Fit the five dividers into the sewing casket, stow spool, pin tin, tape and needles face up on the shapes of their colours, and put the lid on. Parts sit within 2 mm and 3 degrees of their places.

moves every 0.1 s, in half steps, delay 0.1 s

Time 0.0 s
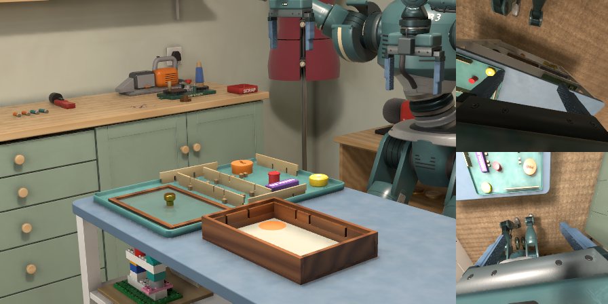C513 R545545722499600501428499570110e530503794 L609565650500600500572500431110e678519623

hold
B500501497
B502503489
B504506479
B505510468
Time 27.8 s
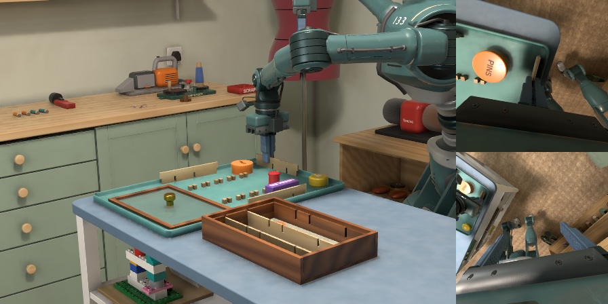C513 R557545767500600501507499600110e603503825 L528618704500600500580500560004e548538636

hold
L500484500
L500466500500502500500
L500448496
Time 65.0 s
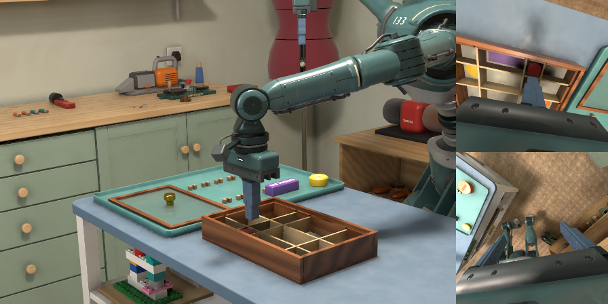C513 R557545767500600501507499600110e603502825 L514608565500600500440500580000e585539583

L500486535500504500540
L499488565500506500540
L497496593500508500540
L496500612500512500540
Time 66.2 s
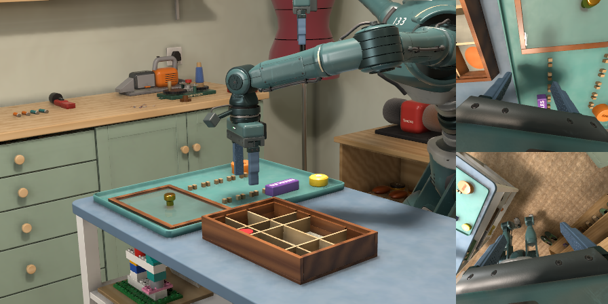C513 R557545767500600501507499600110e603503825 L512606627500600500469500595080e574533591

L497500628500526500500
L497500628502524501500
L498500626502522501500e445496578
L498500626500520500500e448496586
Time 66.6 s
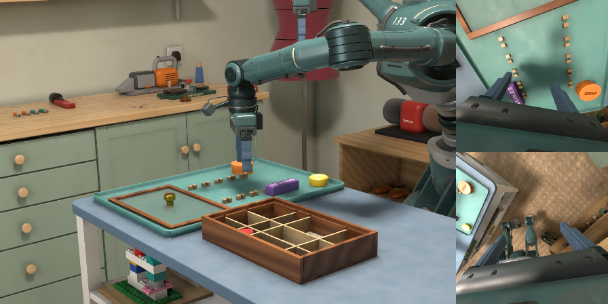C513 R557545767500600501507499600110e603503825 L511606656500600500489500599080e562533605

L496498625500516500500e456498588
L498500617502514501500
L500500603502512501500
L499506574
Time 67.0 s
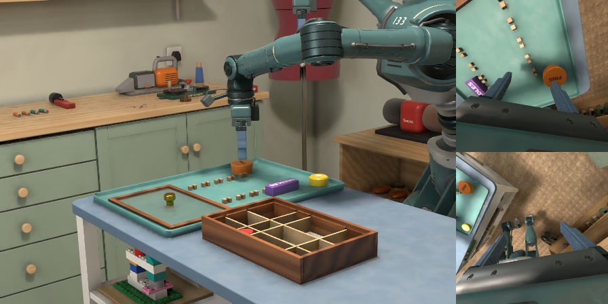C513 R557545767500600501507499600110e603503825 L510606683500600500502500600080e552533624

L500510544500502500500
L500506520
hold
L498500499
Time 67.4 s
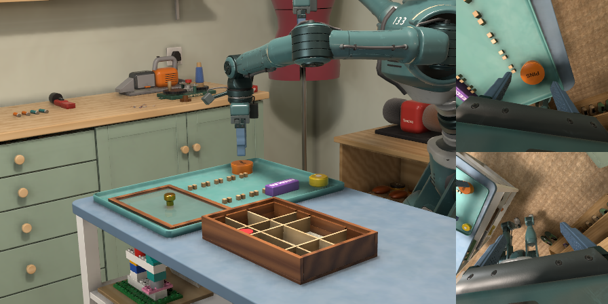C513 R557545767500600501507499600110e603502825 L510608694500600500505500600080e549535634

hold
hold
hold
L500520500
L499540502
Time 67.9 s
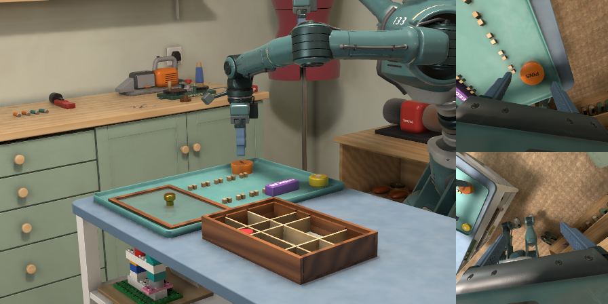C513 R557545767500600501507499600110e603502825 L510608694500600500505500600080e549536634

L499542502
L500532500
L503518499
hold
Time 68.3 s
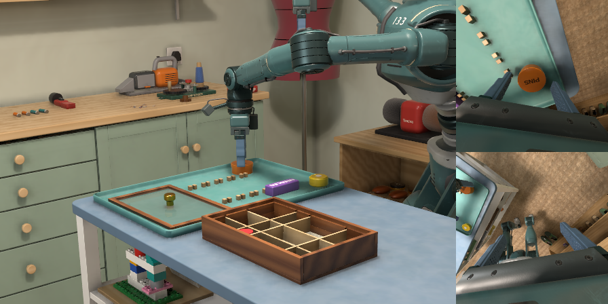C513 R557545767500600501507499600110e603502825 L510616694500600500505500600080e549539635

hold
L498500499500500500471
hold
hold
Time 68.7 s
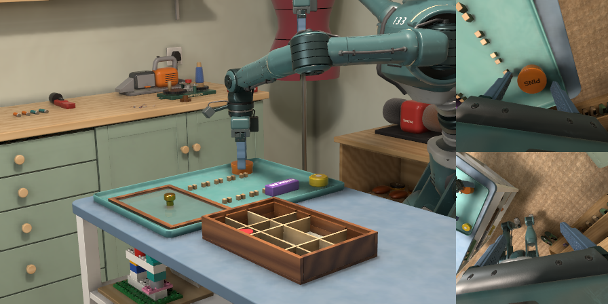C513 R557545767500600501507499600110e603502825 L510616694500600500505500600073e549539635

hold
hold
hold
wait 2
L500482500
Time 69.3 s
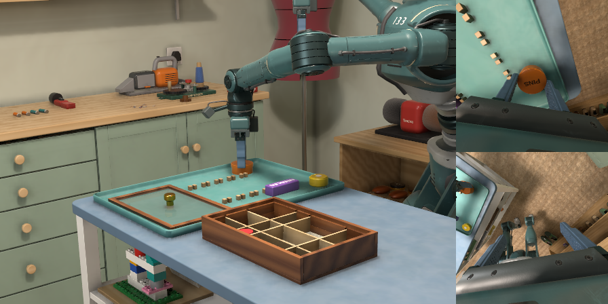C513 R557545767500600501507499600110e603502825 L510616694500600500505500600055e549539635

L500462500
L501444494
L504438482
L505454456
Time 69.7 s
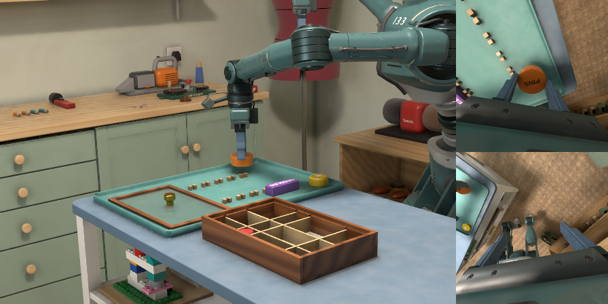C513 R557545767500600501507499600110e603502825 L510607693500600500505500600055e550534632

L509480427500502500500
L513496398
L515500379500502500500e544490403
L516500371e552492405
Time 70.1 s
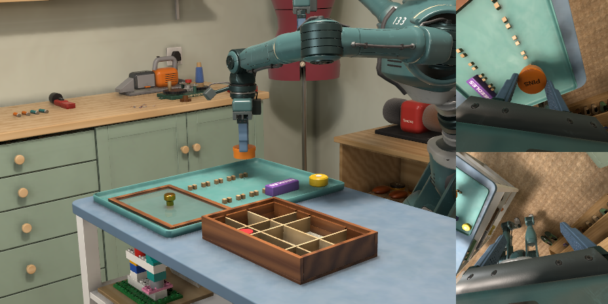C513 R557545767500600501507499600110e603502825 L512603679500600500506500600055e554532619

L516500371498502499500e558500410
L516500371498504499500e565504415
L516500373500506500500e567502425
L516500371
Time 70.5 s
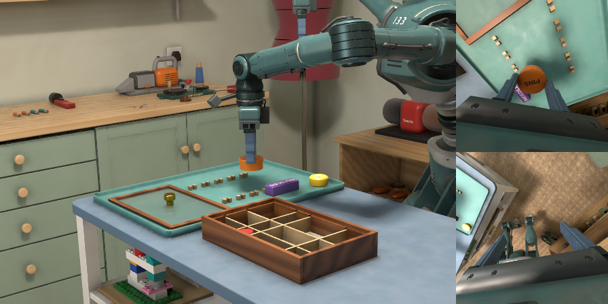C513 R557545767500600501507499600110e603502825 L516603651500600500508500600055e567531599

L516500373
L516502373498502499500
L516500371498504499500
L516498373
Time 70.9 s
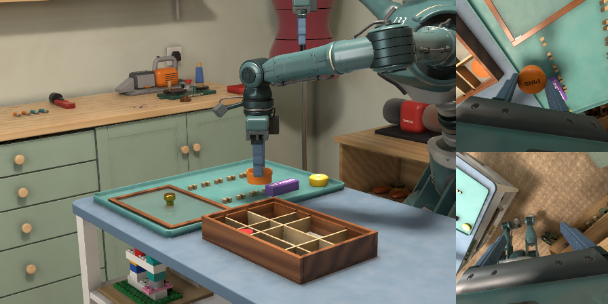C513 R557545767500600501507499600110e603502825 L520603619500600501511499599055e586534582

L516500378
L513502398
L509502423
L505508454
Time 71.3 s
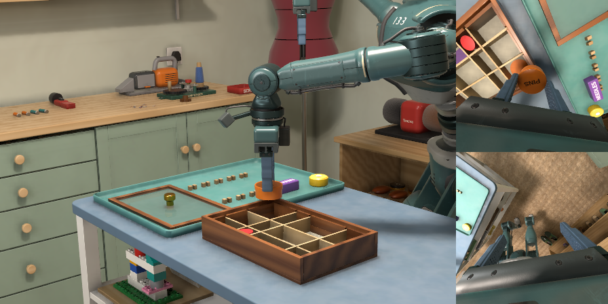C513 R557545767500600501507499600110e603502825 L523603596500600501511499599055e595536578

L503514479
L501510494
hold
hold
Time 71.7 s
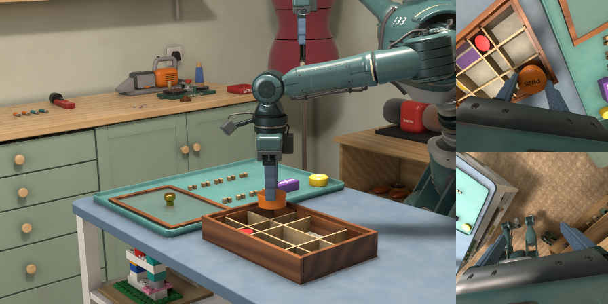C513 R557545767500600501507499600110e603502825 L524605590500600500511500599055e597537577

hold
hold
L499514502500502500500
L499526502501504498500e494498504
L499528502501504498500e492500503
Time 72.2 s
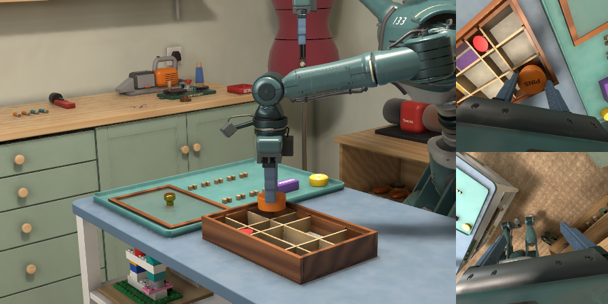C513 R557545767500600501507499600110e603502825 L524608590501600500513500599055e596537578

L499524502e497500503
L502520501
L500512500
L500508500
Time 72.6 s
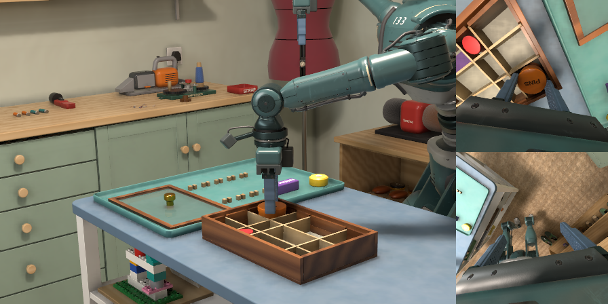C513 R557545767500600501507499600110e603502825 L524612590500600501514499599055e595537578

L500502500500500500510
L499500502500500500504
hold
hold
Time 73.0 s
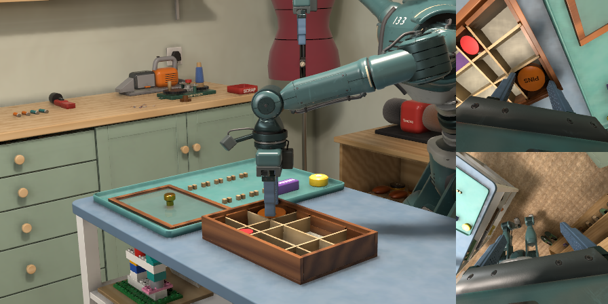C513 R557545767500600501507499600110e603502825 L524613590501600501514499599061e595538578

hold
hold
L500484500500500500509
L503468503
L510470518500504500500
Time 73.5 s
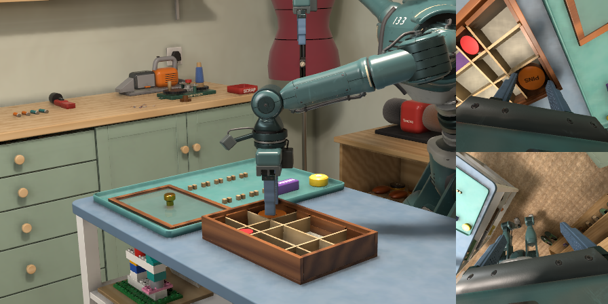C513 R557545767500600501507499600110e603502825 L524611590500600501514499599068e595537578

L519480540500508500500
L532490569500514500500
L545498595500520500500
L552500609500526500500
